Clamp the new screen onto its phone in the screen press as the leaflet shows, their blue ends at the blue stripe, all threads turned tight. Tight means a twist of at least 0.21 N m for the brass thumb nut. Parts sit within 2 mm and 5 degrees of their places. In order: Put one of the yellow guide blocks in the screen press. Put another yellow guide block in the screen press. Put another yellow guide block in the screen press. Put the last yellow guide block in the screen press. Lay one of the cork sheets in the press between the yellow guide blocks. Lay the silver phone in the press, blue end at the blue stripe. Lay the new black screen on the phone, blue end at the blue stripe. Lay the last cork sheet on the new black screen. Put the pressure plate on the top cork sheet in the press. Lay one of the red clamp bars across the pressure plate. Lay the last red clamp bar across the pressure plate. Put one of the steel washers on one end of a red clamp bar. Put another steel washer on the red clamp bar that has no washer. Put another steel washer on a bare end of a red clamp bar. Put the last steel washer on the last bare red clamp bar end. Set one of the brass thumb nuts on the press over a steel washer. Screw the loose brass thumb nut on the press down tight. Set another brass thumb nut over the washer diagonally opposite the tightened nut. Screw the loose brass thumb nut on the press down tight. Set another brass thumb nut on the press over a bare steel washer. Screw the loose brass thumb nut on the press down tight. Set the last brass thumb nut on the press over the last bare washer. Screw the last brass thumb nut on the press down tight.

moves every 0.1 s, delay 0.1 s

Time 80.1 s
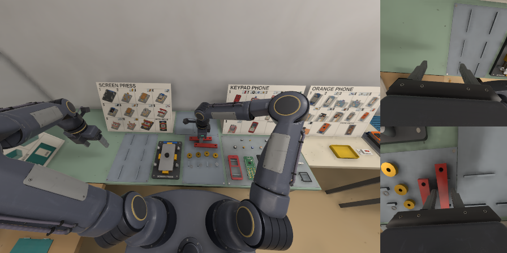C552 R518663352500600500502500600036e576566315 L392633323500600499600500496082e420535262

hold
R500499499501500501464
hold
R501499499500500500500
hold
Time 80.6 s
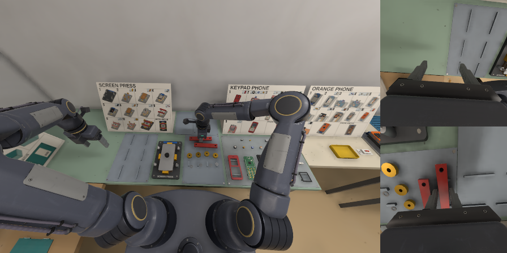C552 R518663352500600500502500600023e576566315 L392633323500600499600500496082e420535262

hold
hold
R499493499
R497481498
R487473494
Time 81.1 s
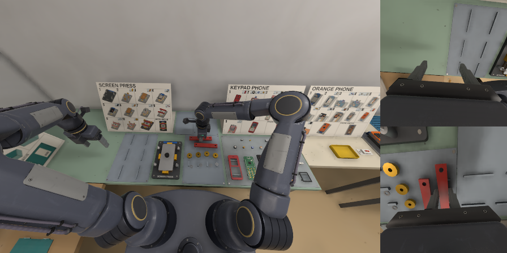C552 R517659352500600500502500600023e576565314 L392633323500600499600500496082e420535261

R473472487
R460478482
R452485479500501500500e470498505
R450491478e466502507
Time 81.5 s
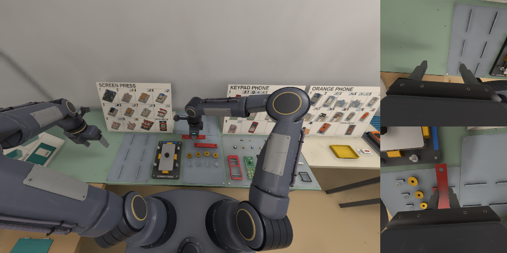C552 R504651347500600500502500600023e570561313 L392633323500600499600500496082e420535262

R449493478e463502506
R450493478e462502505
R452495479500501500500
R460498482
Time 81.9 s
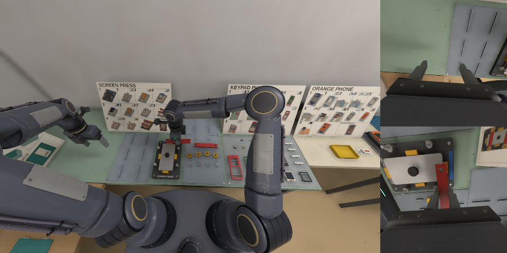C552 R483648337500600500503500600023e555561315 L392633323500600500600500496082e420535261

R473504487
R485506492
R495504497
R500500499
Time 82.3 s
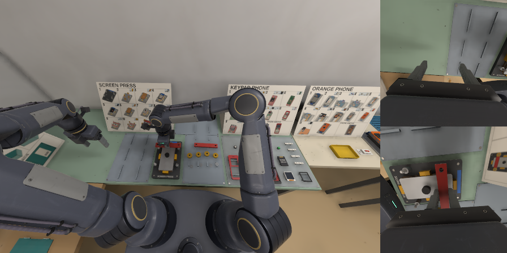C552 R472650333501600500504500600023e544563316 L392633323500600499600500496082e421535262

hold
hold
R501501499
R501503499
R501506499
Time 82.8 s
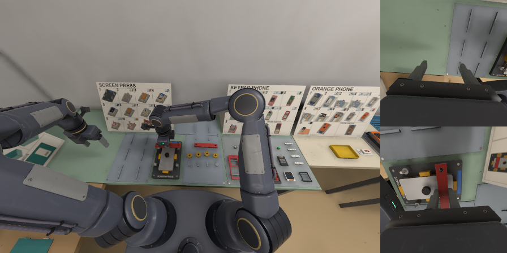C552 R472650333500600500504500600023e543563316 L392633323500600499600500496082e421535261

R500508499
R501509499
R501509499
R501508499
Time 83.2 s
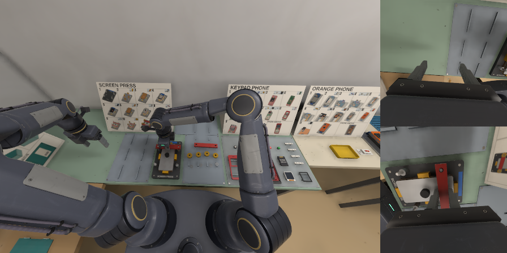C552 R472654333501600500504500600023e543565317 L392633323500600499600500496082e421535262

R501506499
R501503499
hold
R501501499500500500500
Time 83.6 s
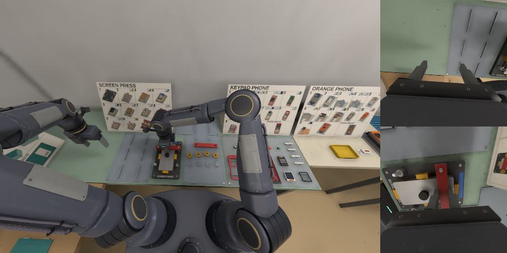C552 R472656333500600500503500600023e542566318 L392633323500600499600500496082e420535262

hold
R501501499500500500513
hold
hold
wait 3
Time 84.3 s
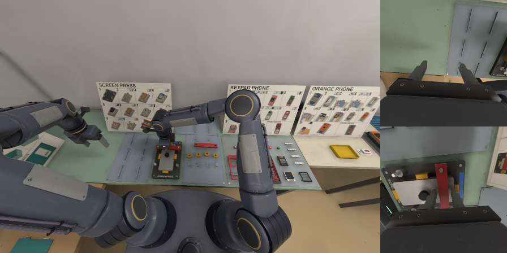C552 R472656333500600500503500600036e542566318 L392633323500600499600500496082e420535262

R501497499
R503489499
R508481500
R522480502
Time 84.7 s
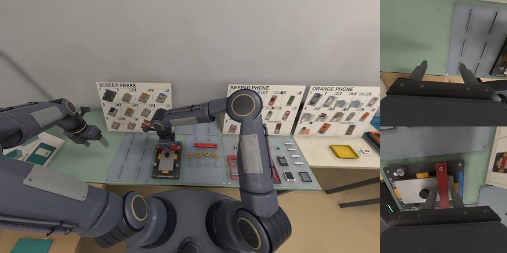C552 R473654333500600500503500600036e543565317 L392633323500600499600500496082e421535261

R536484504e534489494
R545492505500501500500e539491494
R548498506e539492492
R549501506500501500500e538493490
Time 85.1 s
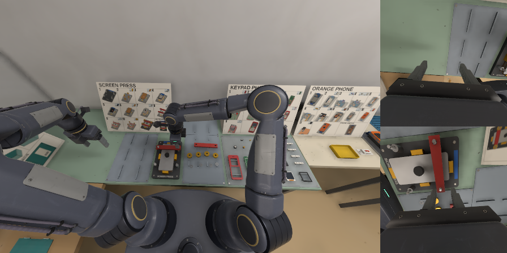C552 R488648335500600500504500600036e555560314 L392633323500600499600500496082e420535261

R549502506
R550502506500501500500
R550502506
R547503506501501500500
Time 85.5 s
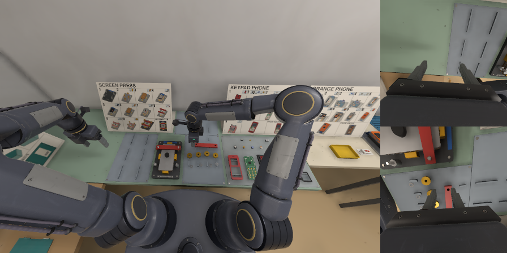C552 R509649338499600500505500600036e571557309 L392633323500600499600500496082e420535262

R540505505
R528509503500501499500
R517512501
R508508500
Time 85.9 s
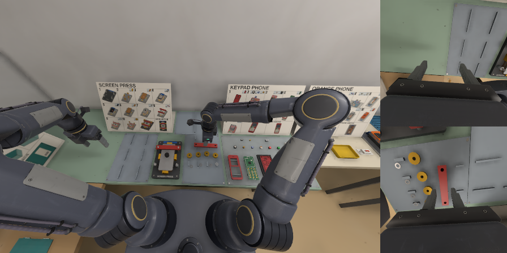C552 R524653340500600501507499600036e582555303 L391633323500600499600500496082e420535262

hold
R500500499
hold
R500501499
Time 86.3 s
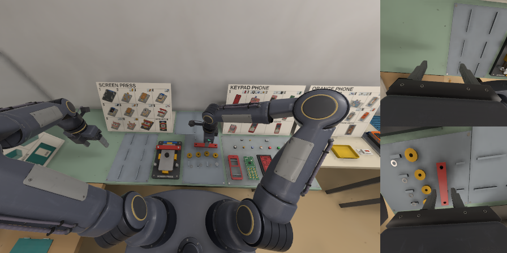C552 R525654340500600501507499600036e582556304 L392633323500600499600500496082e420535262

R500509499
R500518499e500511511
R499520499499500500500
R500516499
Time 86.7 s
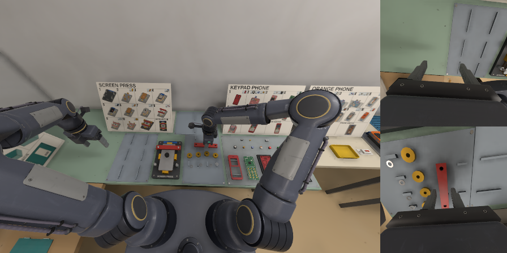C552 R525661340500600500507500600036e582560307 L392633323500600499600500496082e420535262

R501508499
R501503499
hold
hold
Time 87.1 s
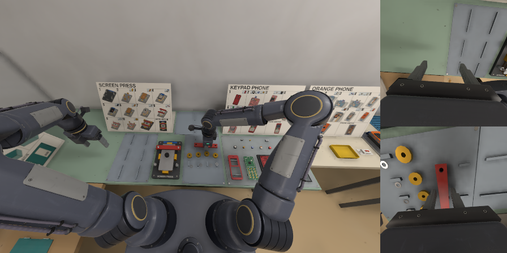C552 R525663340500600500507500600036e582561308 L392633323500600499600500496082e420535262

R500499499500500500464
hold
hold
hold
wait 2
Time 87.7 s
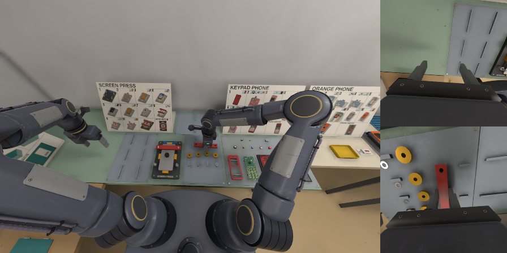C552 R525663340500600500507500600023e581561308 L392633323500600499600500496082e420535262

R501497499
R500488499
R498478498
R490470493
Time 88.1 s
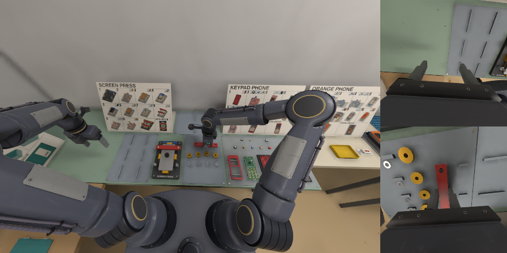C552 R524660340500600500507500600023e582560307 L392633323500600499600500496082e420535261

R480468488
R469477481500499500500
R462489476
R459496474500499500500
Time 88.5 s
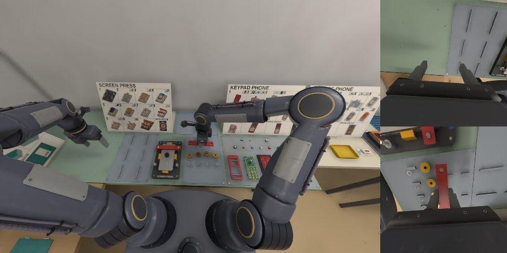C552 R514649334500600500506500600023e578554304 L392633323500600499600500496082e420535262

R458498474
R458499474500499501500e471503510
R458499474500499501500e469504510
R458498474e466503507
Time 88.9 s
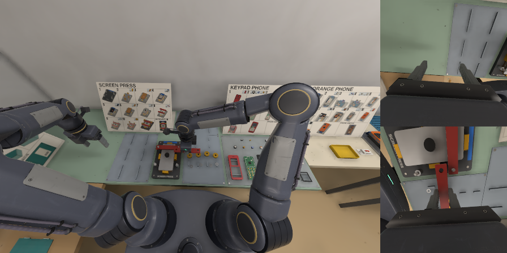C552 R493648322500600500505500600023e562554308 L392633323500600499600500496082e420535262

R458498474500499500500
R460500475
R463501477500499501500
R472503483
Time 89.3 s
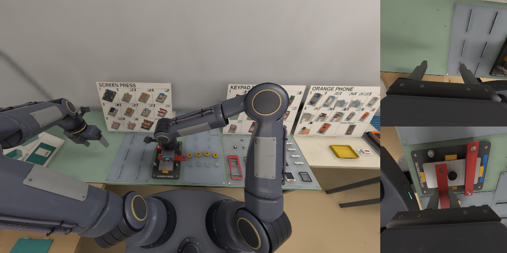C552 R478648313501600500504500600023e550555310 L392633323500600499600500496082e421535262

R482504488
R492503494
hold
hold
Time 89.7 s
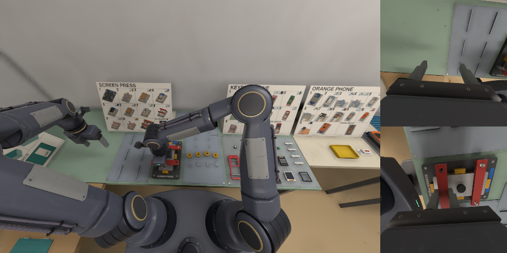C552 R471650309500600500503500600023e541556310 L392633323500600499600500496082e421535262

hold
R501501499500499500500
R502503499
R502506499
R501508499
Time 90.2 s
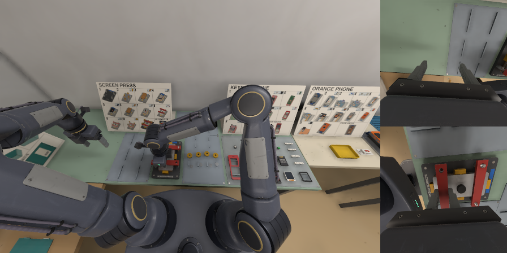C552 R471651309500600500502500600023e541556310 L392633323500600499600500496082e421535262

R501509499
R501509499
R501508499
R501506499
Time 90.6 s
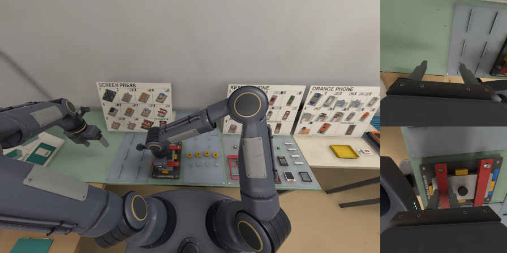C552 R471655309500600500503500600023e540558311 L392633323500600499600500496082e421535262

hold
hold
R501501499500500500511
hold
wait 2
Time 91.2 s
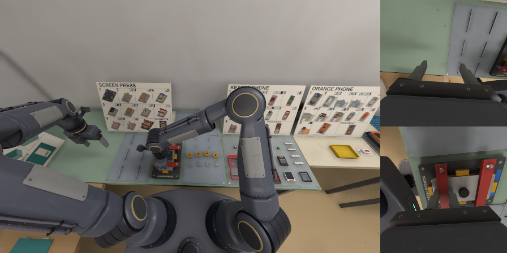C552 R471656309500600500502500600023e539558312 L392633323500600499600500496082e420535262

hold
hold
R502494499500501500500
R505484500500502500500
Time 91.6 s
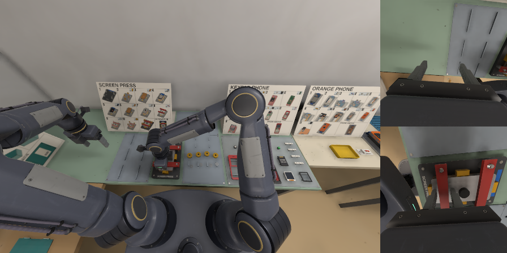C552 R472656309500600500503500600034e539558311 L392633323500600499600500496082e421535262

R516479500500507500500e520488493
R532482500500513500500e532484490
R544489500500518500500e538482486
R550495501500521500500e539482482
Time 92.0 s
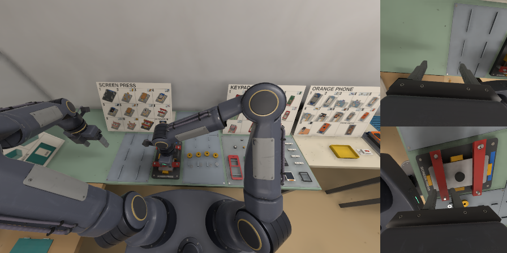C552 R483649309500600500520500598034e551552307 L392633323500600499600500496082e420535262

R551501501500522500500e537485481
R546506500500520500500e531489483
R535511500500515499500
R521515500500508499500
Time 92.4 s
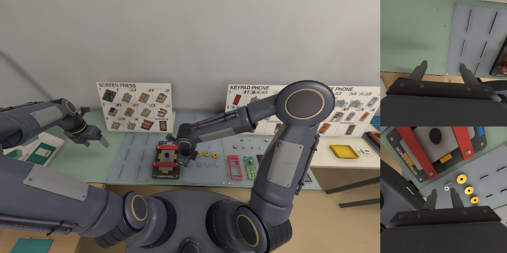C552 R502652310500600500547500588034e564547300 L392633324500600499600500496082e420535262

R509513499500503500500
hold
R501501499
hold
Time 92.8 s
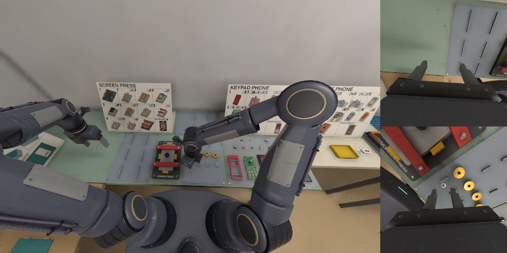C552 R504655310500600500550500587034e565547301 L392633323500600499600500496082e420535262

hold
R501505499500492500494
R501510499500484500500
R501513499500482500500
R500513499501485500500
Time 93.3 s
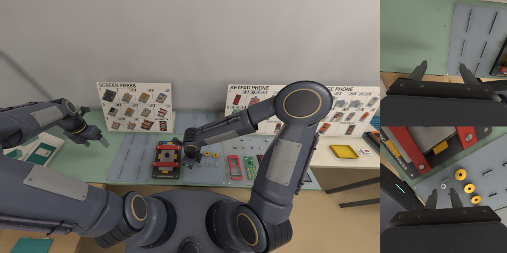C552 R504657310500600500539500592028e564549303 L392633323500600499600500496082e420535262

R501513499501491500500
R501512499500497500500
R501510499
R500508500
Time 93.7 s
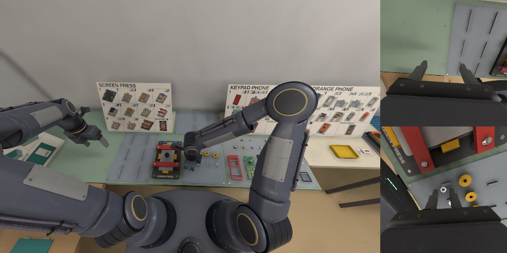C552 R504664310500600500526500597028e562552307 L392633323500600499600500496082e420535262

R500505499
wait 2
R501500499500500500483
hold
R501499499
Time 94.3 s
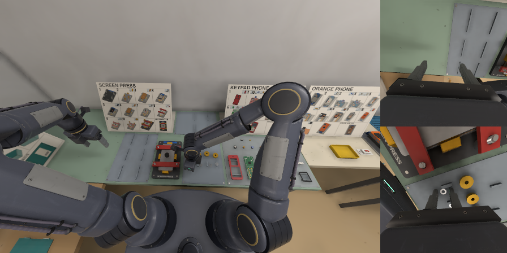C552 R504665310500600500526500597028e561553307 L392633323500600499600500496082e420535262

hold
hold
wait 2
R500500499500500500496
R500500499500500500505
